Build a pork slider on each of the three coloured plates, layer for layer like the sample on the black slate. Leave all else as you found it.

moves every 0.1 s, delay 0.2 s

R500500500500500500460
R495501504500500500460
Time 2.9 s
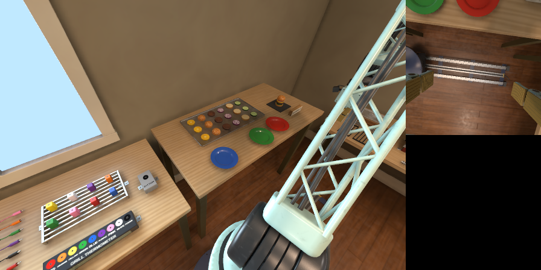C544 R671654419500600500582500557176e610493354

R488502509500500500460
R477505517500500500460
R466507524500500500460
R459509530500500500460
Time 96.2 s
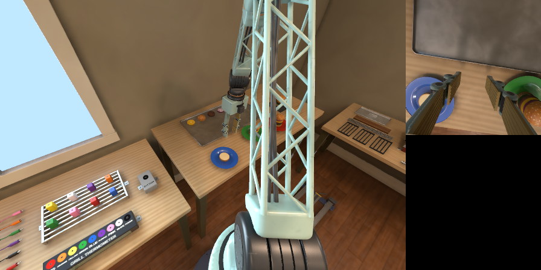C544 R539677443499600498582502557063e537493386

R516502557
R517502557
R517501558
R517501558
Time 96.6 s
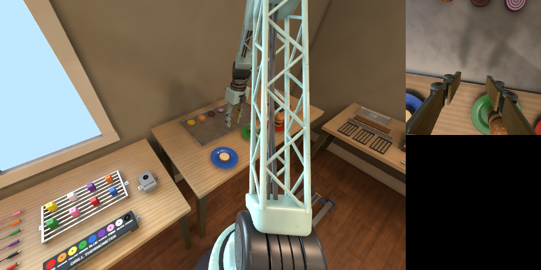C544 R546677466499600497582502557063e541503395

R516501558
R516502558
R517502558
R517502558
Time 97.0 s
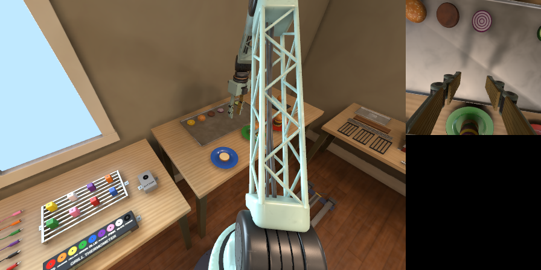C544 R553677490499600497582502557063e545517405

R516502558
R515502557
R515503556
R515502552
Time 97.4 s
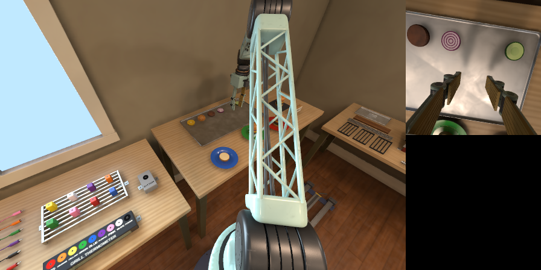C544 R560677514499600497582502557063e548537415

R513503546
R510502536
R507503526
R504502514
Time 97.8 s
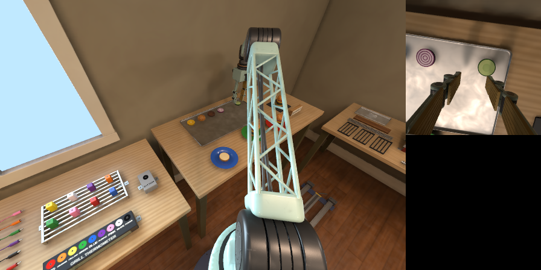C544 R566677533499600497582502557063e551561424

hold
R500501502
hold
hold
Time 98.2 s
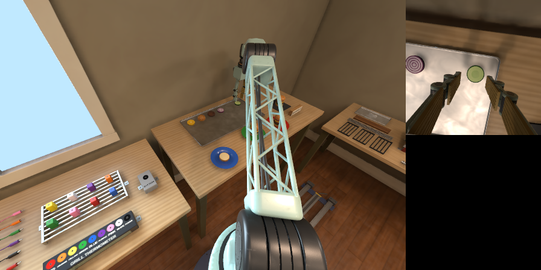C544 R568677538500600499582501557063e552566425

R501508502
R501517505
R501527506
R500527503500500500486
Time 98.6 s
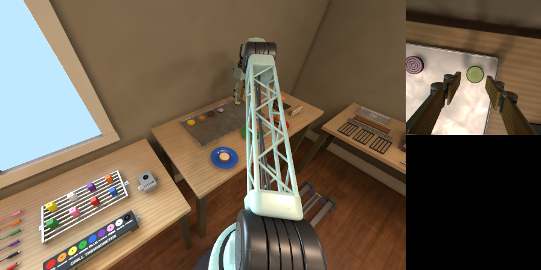C544 R568679539500600500582500557063e552568426

R500520500
R500510500
hold
R500501500501500500497
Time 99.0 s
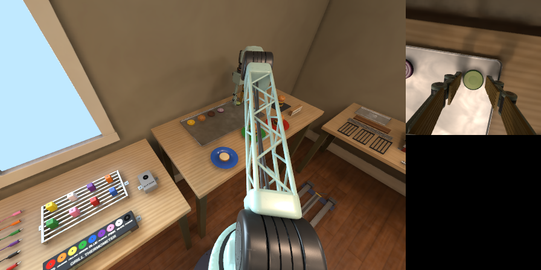C544 R568689540500600499582501557050e552575427

hold
hold
hold
hold
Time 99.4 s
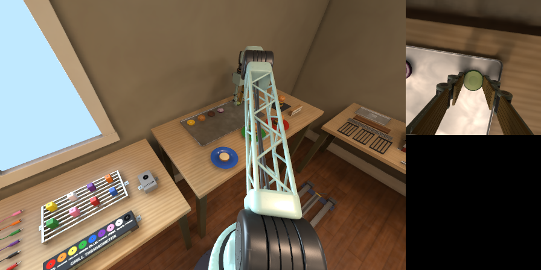C544 R568689540500600500582500557048e552573427

R500491500
R499482497
R496475487
R492476475
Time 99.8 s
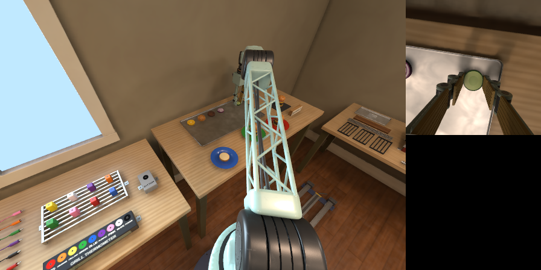C544 R568687540500600500582500557048e552570426

R488481464
R485489457
R483497451
R483499448
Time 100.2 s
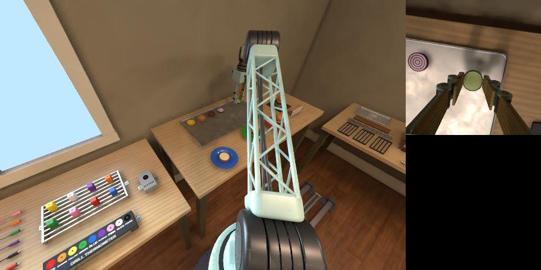C544 R564679529500600501582499557048e549545419

R482498446
R482498446
R481499446
R482499446
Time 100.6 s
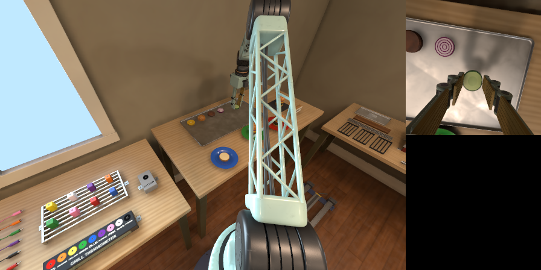C544 R557678507500600503582498557048e545523408

R482499447
R482499447
R482500447
R482500446
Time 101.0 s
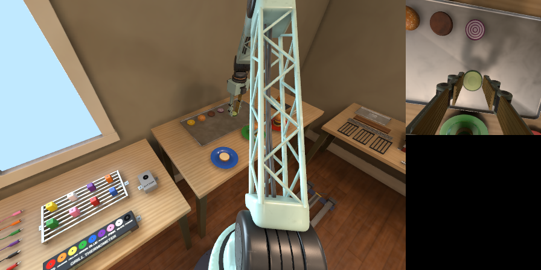C544 R549678485500600503582498557048e541508398

R482499446
R482499447
R482500447
R482500447
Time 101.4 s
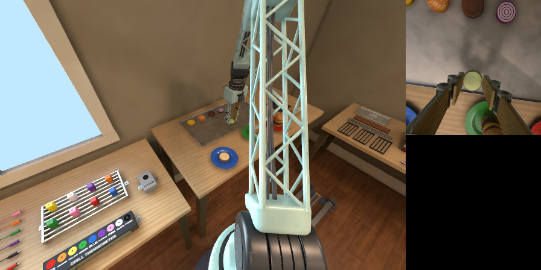C544 R542677462500600503582498557048e537496389

R482499447
R482499447
R482500447
R482500447
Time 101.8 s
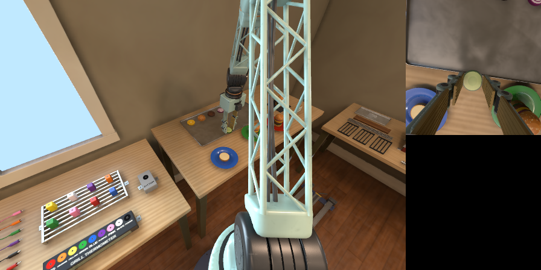C544 R534677440500600502582498557048e532488381

R483500449
R484500454
R487500462
R491500474
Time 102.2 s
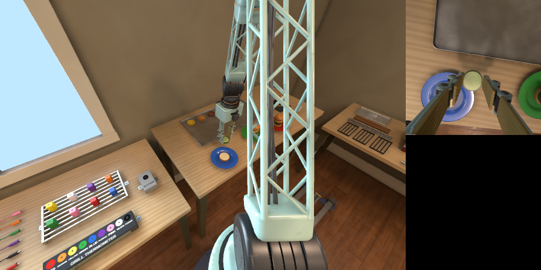C544 R527677418500600502582498557048e527481374

R494500485
R497501494
hold
hold
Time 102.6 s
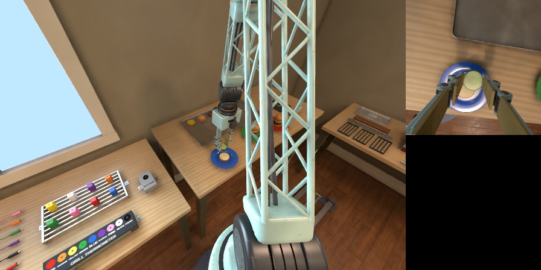C544 R523677408500600502582499557048e525480371

hold
R500500501499500500500
R500500500
R502501493
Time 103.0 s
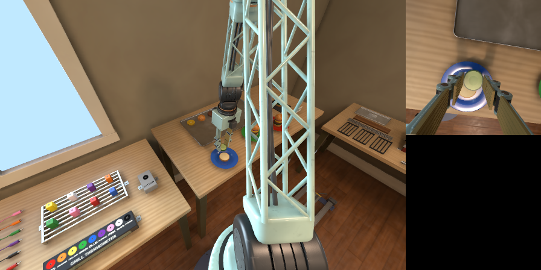C544 R523677408500600500582500557048e525480372

R505503484
R507507478
R506511476
R504514483
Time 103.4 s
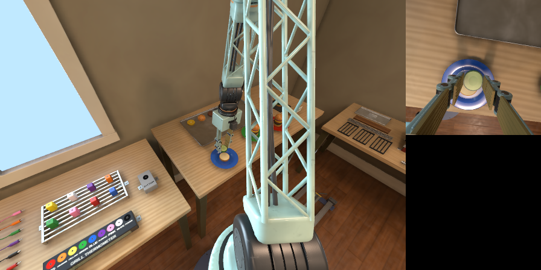C544 R524678404500600500582500557048e526480372

R502515492500500500515
R501512498
hold
R500501500
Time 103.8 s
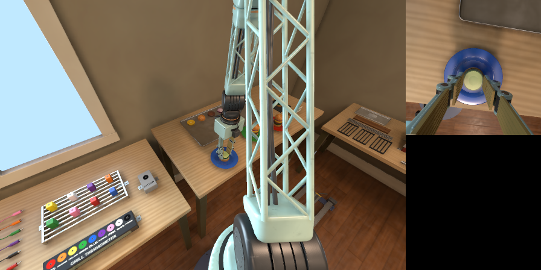C544 R526684398500600500582500557050e527483376

hold
hold
hold
hold
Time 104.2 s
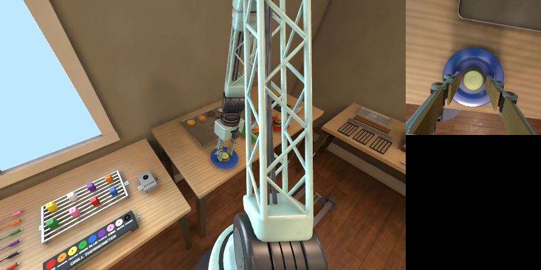C544 R526684398500600500582500557063e527484376

hold
R500491502
R499484508500500500509
R496482524
R494488541
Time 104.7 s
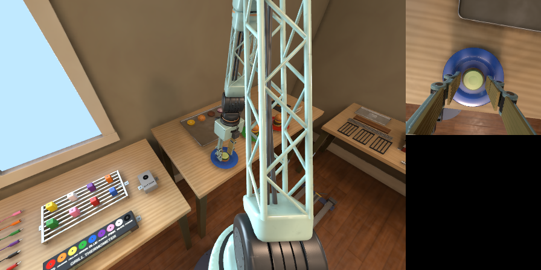C544 R526682398500600500582500557063e527481373

R493494552
R493498554
R492500556
R492501555
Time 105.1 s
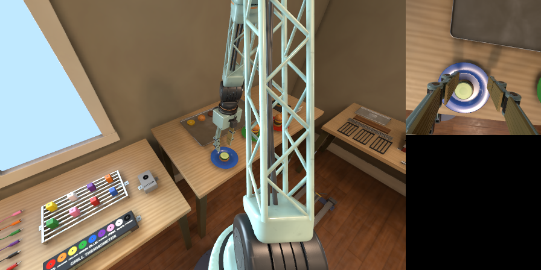C544 R524677415500600499582501557072e525483376

R492501555
R492501555
R492501556
R492501555
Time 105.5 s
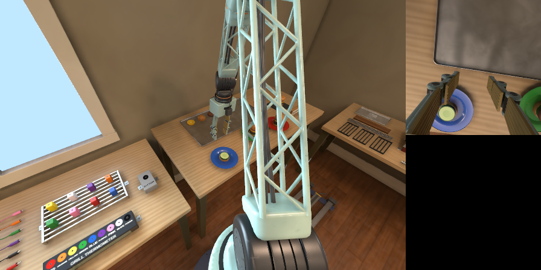C544 R520678438500600498582501557072e523491384

R492501556
R492501556
R492501555
R492501555
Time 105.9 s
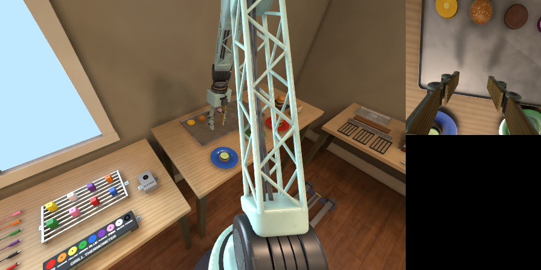C544 R517677461500600498582501557072e522500393

R492501555
R492501554
R493501550
R494501542
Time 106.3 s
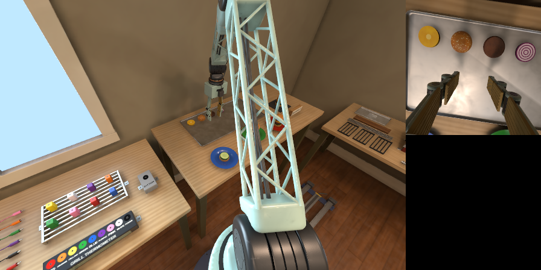C544 R514677484500600498582501557072e520513402

R496501531
R497501520
R499501510
hold
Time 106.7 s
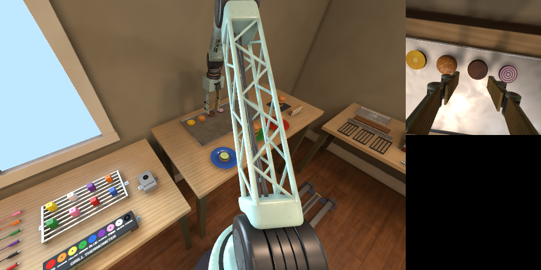C544 R512678500500600498582501557072e519522408

hold
hold
R499509502
R499519505
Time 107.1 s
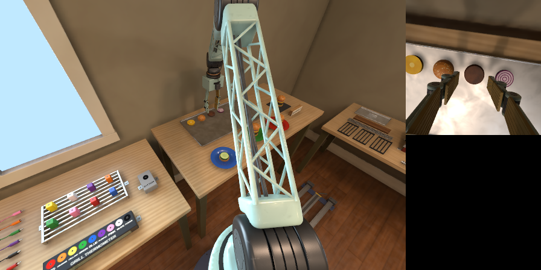C544 R512678501500600500582500557072e519522408

R499527505
R500525502500500500482
R500516500
R500508500
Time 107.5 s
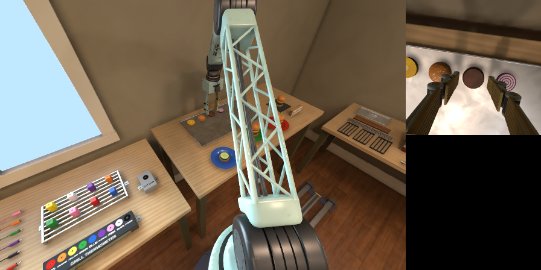C544 R512686503500600499582501557072e519528412

hold
hold
R500500500500500500497
R500500500
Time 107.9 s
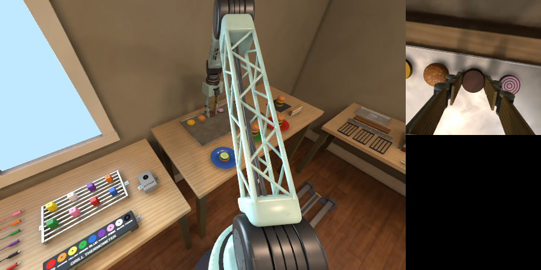C544 R512689503500600500582500557054e519529412

hold
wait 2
R500490500
R501480497
R502472483
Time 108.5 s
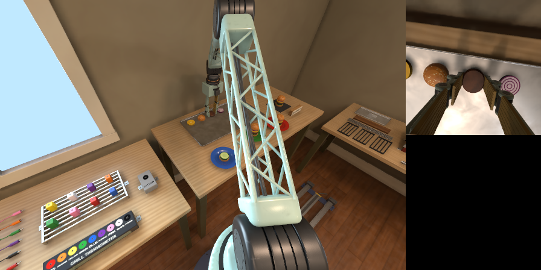C544 R512689503500600500582500557052e519528412

R504473467
R506481453
R507490445
R507498442
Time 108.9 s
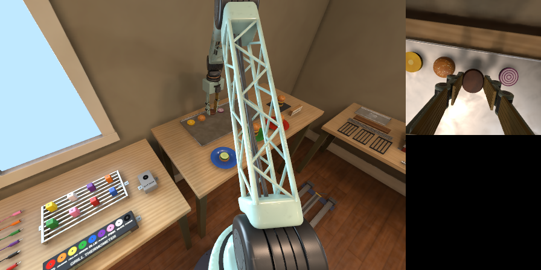C544 R513678494500600501582500557052e520514403

R507498441
R508498441
R508499441
R507499440
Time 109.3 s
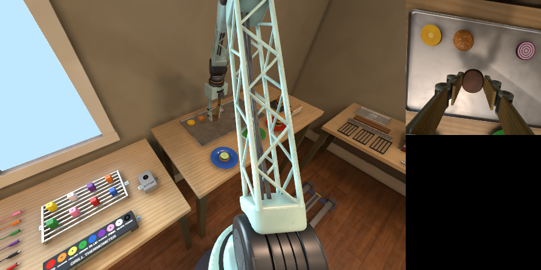C544 R516677470500600502582499557052e521499392

R507498440
R507498441
R508498442
R508499441
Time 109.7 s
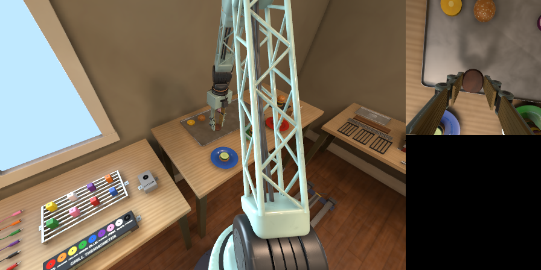C544 R519676445500600502582499557051e523489382

R507499442
R507499446
R506499454
R505499466
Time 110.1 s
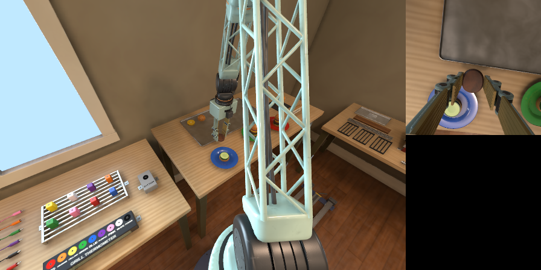C544 R521675421500600502582499557051e524481373

R503499478
R501500490
hold
hold
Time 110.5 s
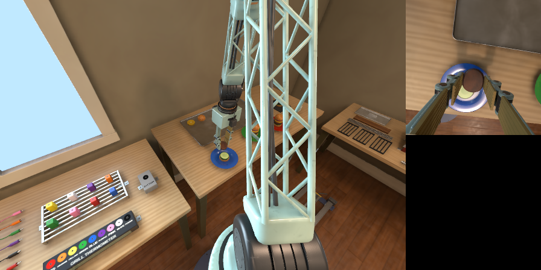C544 R523675408500600501582500557051e525478370

hold
R503501491
R505503482
R507507476
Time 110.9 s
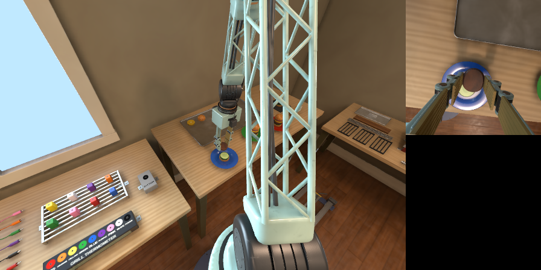C544 R523675408500600500582500557051e525479370

R506512476
R504515484
R502515493500500500519
R501510499
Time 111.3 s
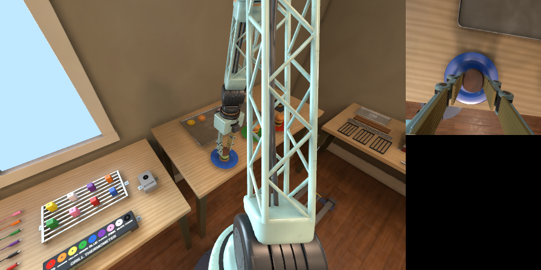C544 R526679399500600500582500557051e527480372

R500505500
hold
hold
hold
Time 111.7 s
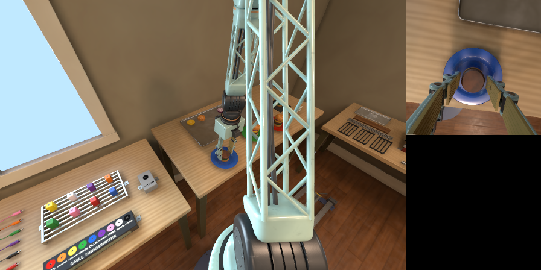C544 R526682398500600500582500557071e527482375

hold
hold
hold
R499491501
R497482505500500500497
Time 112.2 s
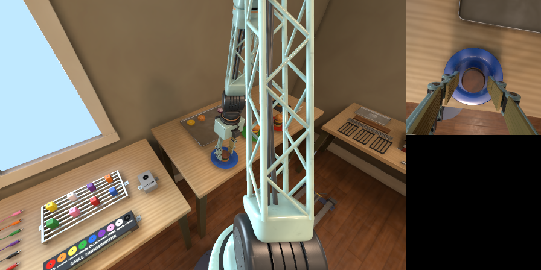C544 R526682398500600500582500557071e527482374

R488478518
R479483533
R471492544
R470499546
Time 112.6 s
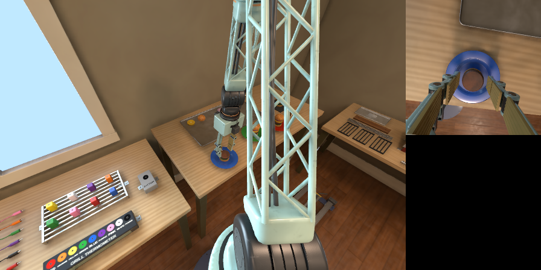C544 R523676403500600501583500556068e524478369

R469503548
R468504548
R468503547
R468504547
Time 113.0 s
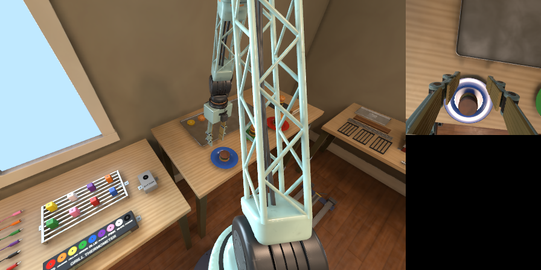C544 R511675422501600499583500556068e515484375

R469503548
R469503548
R469503548
R468503548
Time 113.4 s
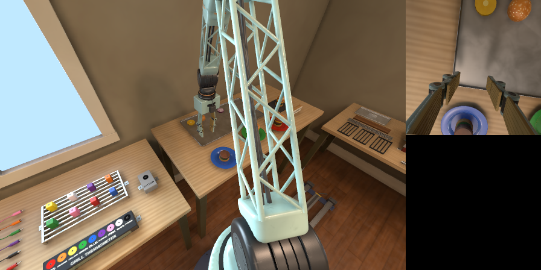C544 R498676442501600499583500556068e508492383

R468503548
R469504547
R472504543
R476503537
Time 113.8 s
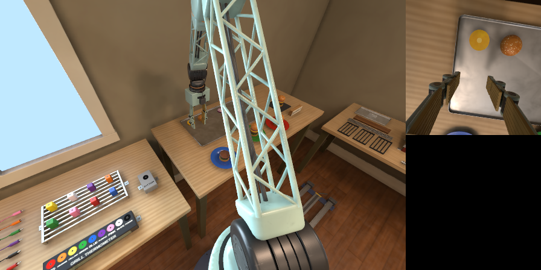C544 R485676461501600498583500556068e501502391

R483502527
R489502517
R495502508
R498501503
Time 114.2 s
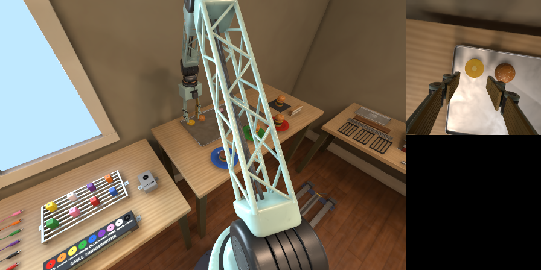C544 R476677475501600498583500556068e497510396

hold
hold
R499509502
R497519504
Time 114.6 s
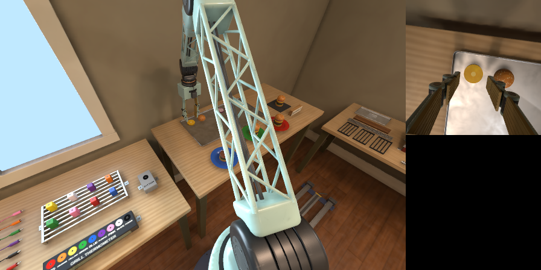C544 R475678477500600500582500557068e496510396

R497527504
R499525501500500500485
R500516500
R500507500
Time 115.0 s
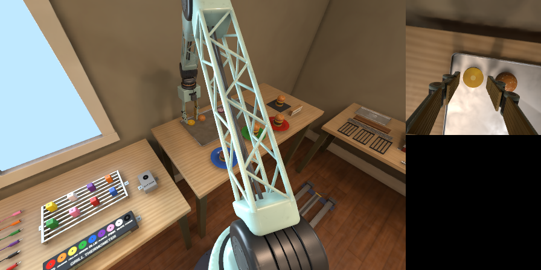C544 R474686478500600499582500557068e495516400

R500501500
hold
R500501500
hold
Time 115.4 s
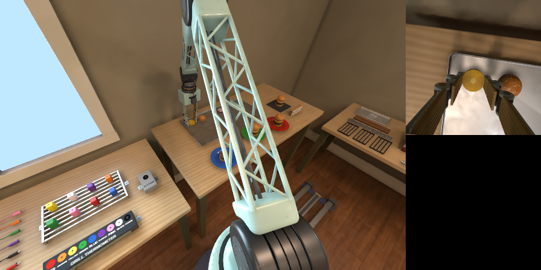C544 R474689478500600500582500557053e495517401

hold
hold
R500492500
R502483498
